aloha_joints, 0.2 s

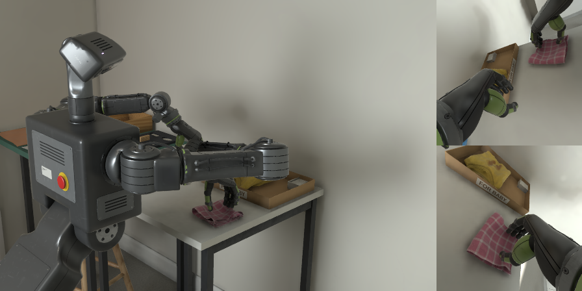R joints 90 32 -102 124 46 -88 104, 435 -79 43, 0 0 -100, 99 -12 0, 47, tips 15 16 124, 21 78 126, 4 77 125, -13 78 122, -27 80 109. L joints 83 50 -79 101 89 -60 -4, 508 140 114, 1 0 -100, -58 82 -1, 30, tips 15 -24 125, 21 -70 126, 4 -69 126, -13 -70 122, -27 -72 109. Torso joints 301. Base. Camera -680 -1190 753, 67 67 -31, 71 -70 2
[1.453, 0.866, -1.375, 1.770, 1.556, -1.039, -0.072, 0.31, 0.015, -0.024, 0.125, 0.021, -0.070, 0.126, 0.004, -0.069, 0.126, -0.013, -0.070, 0.122, -0.027, -0.072, 0.109, 1.567, 0.554, -1.786, 2.159, 0.806, -1.531, 1.811, 0.49, 0.015, 0.016, 0.124, 0.021, 0.078, 0.126, 0.004, 0.077, 0.125, -0.013, 0.078, 0.122, -0.027, 0.080, 0.109, 0.301, 0.000, 0.000, 0.000]

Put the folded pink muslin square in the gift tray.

[1.452, 0.866, -1.374, 1.771, 1.555, -1.038, -0.072, 0.31, 0.015, -0.024, 0.125, 0.021, -0.069, 0.126, 0.004, -0.069, 0.126, -0.013, -0.070, 0.122, -0.028, -0.072, 0.109, 1.541, 0.538, -1.802, 2.157, 0.778, -1.549, 1.839, 0.49, 0.015, 0.016, 0.124, 0.021, 0.078, 0.126, 0.004, 0.078, 0.125, -0.013, 0.078, 0.122, -0.027, 0.080, 0.109, 0.301, 0.000, 0.000, 0.000]
